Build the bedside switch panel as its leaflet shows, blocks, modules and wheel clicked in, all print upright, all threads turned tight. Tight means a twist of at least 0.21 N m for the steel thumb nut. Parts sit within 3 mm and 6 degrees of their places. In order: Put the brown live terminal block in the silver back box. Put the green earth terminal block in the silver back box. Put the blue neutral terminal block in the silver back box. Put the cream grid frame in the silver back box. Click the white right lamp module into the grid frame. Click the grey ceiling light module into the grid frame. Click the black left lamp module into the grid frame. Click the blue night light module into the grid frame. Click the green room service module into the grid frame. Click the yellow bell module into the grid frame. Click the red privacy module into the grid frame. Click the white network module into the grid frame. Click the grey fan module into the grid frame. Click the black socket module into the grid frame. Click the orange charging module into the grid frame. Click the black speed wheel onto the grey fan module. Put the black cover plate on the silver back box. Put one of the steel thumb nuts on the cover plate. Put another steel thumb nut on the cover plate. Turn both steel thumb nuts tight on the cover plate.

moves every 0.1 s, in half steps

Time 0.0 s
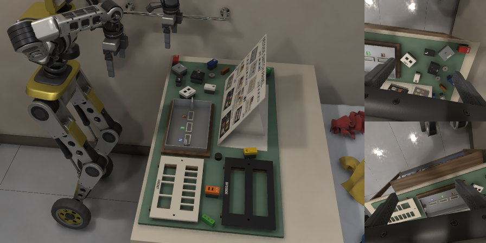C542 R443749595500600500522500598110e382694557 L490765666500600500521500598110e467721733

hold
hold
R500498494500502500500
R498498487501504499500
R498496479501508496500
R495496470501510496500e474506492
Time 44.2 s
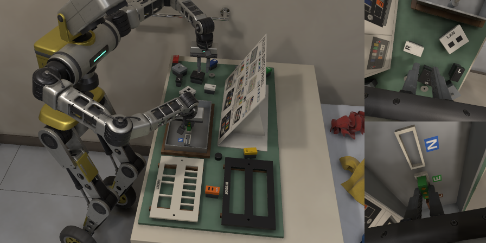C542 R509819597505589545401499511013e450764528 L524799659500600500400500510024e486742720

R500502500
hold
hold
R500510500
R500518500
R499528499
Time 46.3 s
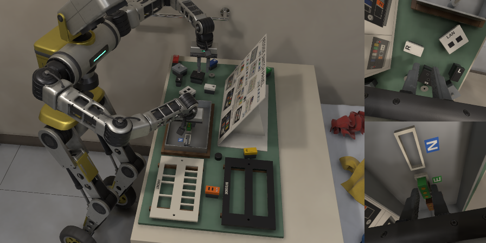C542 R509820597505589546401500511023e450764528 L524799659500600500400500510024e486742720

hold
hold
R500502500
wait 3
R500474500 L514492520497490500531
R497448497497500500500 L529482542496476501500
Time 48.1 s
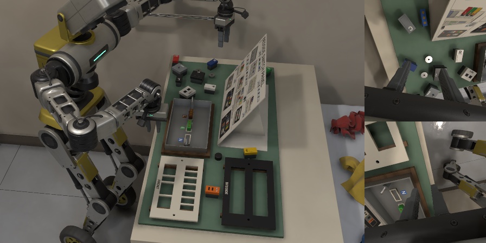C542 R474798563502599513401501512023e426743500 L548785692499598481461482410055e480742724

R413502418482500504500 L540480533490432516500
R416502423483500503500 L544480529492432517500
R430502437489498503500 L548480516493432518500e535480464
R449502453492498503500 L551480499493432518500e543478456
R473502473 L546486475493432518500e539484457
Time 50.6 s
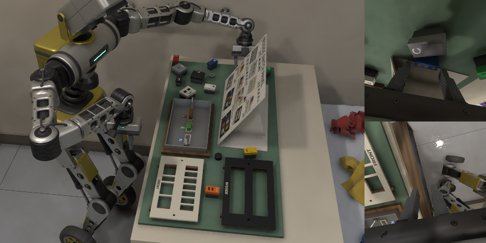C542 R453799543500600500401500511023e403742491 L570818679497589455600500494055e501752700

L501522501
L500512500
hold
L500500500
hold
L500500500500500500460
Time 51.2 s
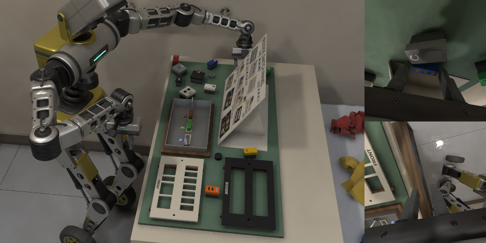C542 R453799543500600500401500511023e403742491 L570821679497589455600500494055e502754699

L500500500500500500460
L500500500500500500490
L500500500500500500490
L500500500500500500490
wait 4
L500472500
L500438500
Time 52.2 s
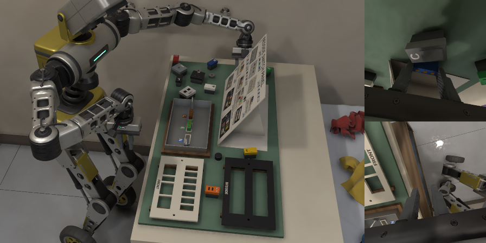C542 R453799543500600500401500511023e403742491 L570819679497589455600500494045e501753700

L499408501501502499500
L497390500501506499500
L492380500504512499500
L482380502504518499500e490448510
L462388508506524497500
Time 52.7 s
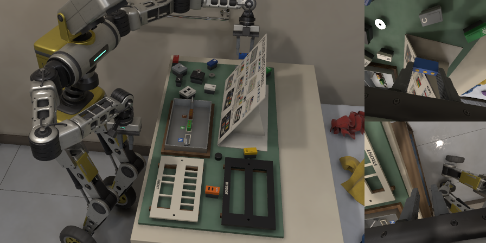C542 R453799543500600500401500511023e403742491 L568789679495590458599498485045e499740705

L442402508506526497500
L422442491506528497500
L408480474506528497500
R500500500 L412498447507532499500
L424502417507536499500
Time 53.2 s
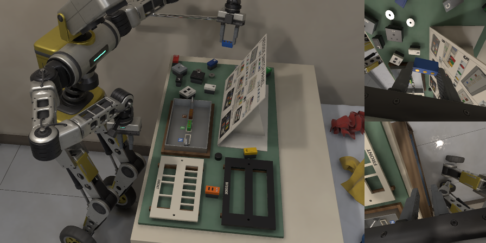C542 R453799543500600500401500511023e403742491 L549775676489593465593496463045e488738718

L438502395506540500500
L445502388504542501500
L449502383504542501500e539476451
L453502385504542501500
L453500387503542503500
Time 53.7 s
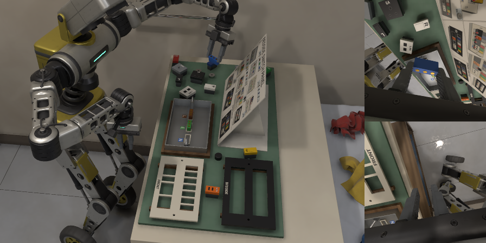C542 R453799543500600500401500511023e403742491 L532775644477595479568500427045e496733708

L453502387501542504500
L455500386499542504500
L455500386500542506500
L453500387499540507500
L453502387499538507500e524490392
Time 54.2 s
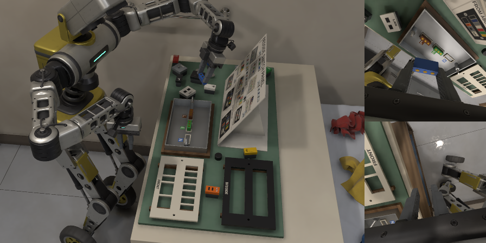C542 R453799543500600500401500511023e403742491 L519775612466594491534503406045e508730682

L456514390497536506500e517500391
L458532394496534507500e510512390
L464558406497530509500
L469582423497528509500
L478600445496524507500
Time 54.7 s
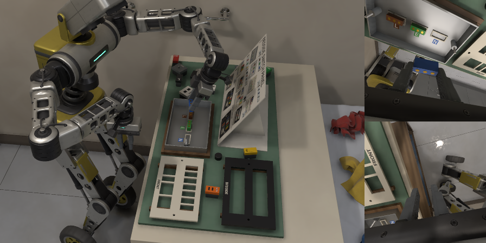C542 R453799543500600500401500511023e403742491 L509788585458591502502503400045e510735652

L485610466496520504500
L493602482497516503500
L497584492497510503500
L499554499499504501500
L501528501
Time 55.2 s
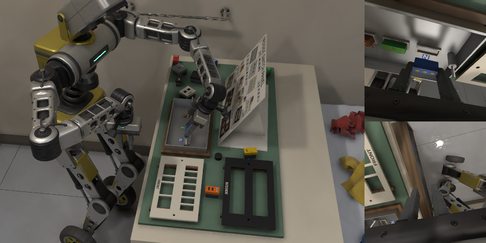C542 R453799543500600500401500511023e403742491 L506811579455589505489500401045e509749644

L501512501
hold
L500500500
hold
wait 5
L501508499
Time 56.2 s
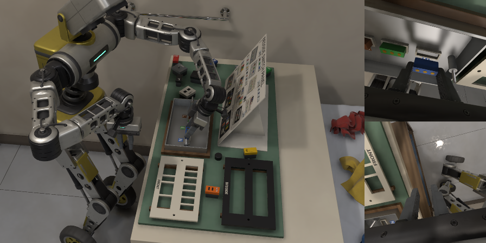C542 R453799543500600500401500511023e403742491 L507813579455589505489500401045e509750643

L500516497
L499518499
L500516500
L501514499
L501512499
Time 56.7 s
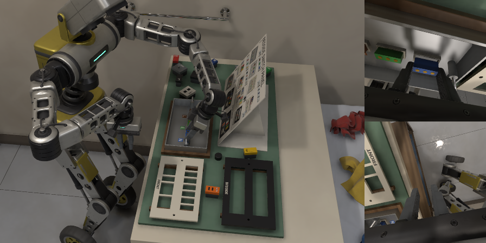C542 R453799543500600500401500511023e403742491 L507818579455589505489500401045e508752642

L500510500
L500508500
L500506500
hold
hold
hold
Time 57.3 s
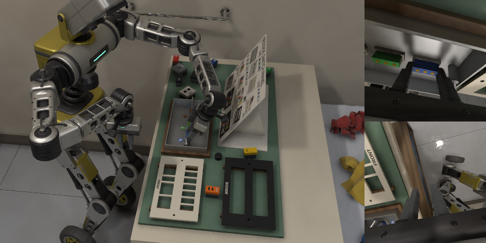C542 R453799543500600500401500511023e403742491 L507820579455589505489500401045e508753642

L500508500
L500518500
L500528500
L500536500499500499500
hold
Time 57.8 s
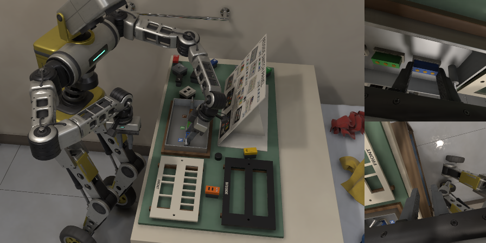C542 R452799544500600500401500511023e403742491 L507820579454589505489500401045e508754642

hold
L499522499
L499512499
L499502499
L499496499
L499494499
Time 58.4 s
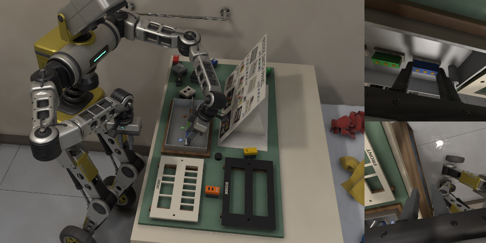C542 R453799543500600500401500511023e403742491 L507820579455589505489500401045e508753642

hold
hold
L501498499
L501500499500500500510
hold
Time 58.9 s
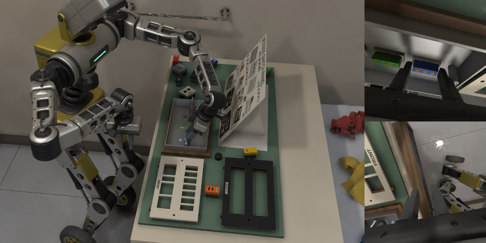C542 R453799543500600500401500511023e403742491 L507820579455589505489500401055e508753642

hold
hold
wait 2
L499502501
hold
L501502501
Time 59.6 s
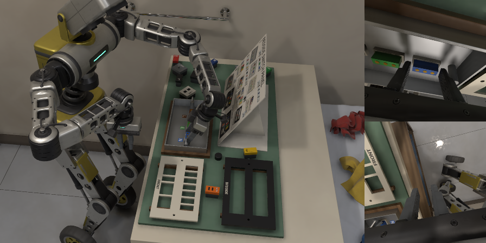C542 R453799543500600500401500511023e403742491 L507820579455589505489500401055e508753642

hold
hold
hold
R524502487500500500519 L500474500
R552506470 L501446504
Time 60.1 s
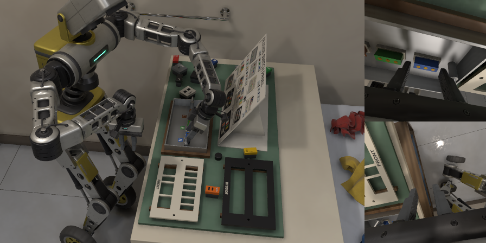C542 R456799541500600500401500511042e404742491 L507816579455589505489500401055e508752643

R577510455 L510424524500500494500
R594512447 L519418549500500489500
R604510442e551498516 L529434576497500486500
R605512441e558498521 L537458597497500483500e508456603
R605516441e560504525 L544478607498500479500
